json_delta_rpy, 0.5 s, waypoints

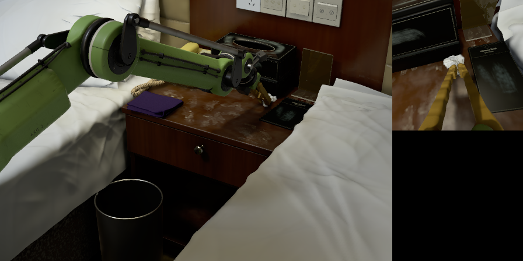R 1212 -81 569, 69 -5 -72, -7 -100 1, 1. Camera -410 -814 1463, 75 45 -49, 51 -86 0

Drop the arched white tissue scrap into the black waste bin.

{"arm": {"position": {"x": 22.2, "y": 20.5, "z": 43.5}, "rotation": {"roll": 0.7, "pitch": 0.3, "yaw": 1.1}}}
